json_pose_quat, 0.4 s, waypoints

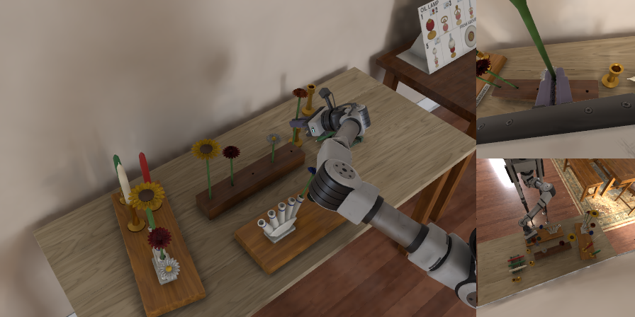R 927 -105 246, 82 26 -51, 26 -96 -7, 5. Base. Camera 166 688 1202, 56 -42 -72, -61 -80 -1
{"arm": {"position": [0.927, -0.105, 0.246], "rotation": [0.097, -0.863, -0.095, -0.487], "gripper": 0.005}, "base": [0.000, 0.000, 0.000]}

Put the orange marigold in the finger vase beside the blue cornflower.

{"arm": {"position": [0.856, -0.038, 0.298], "rotation": [0.044, -0.873, 0.078, -0.479], "gripper": 0.006}}
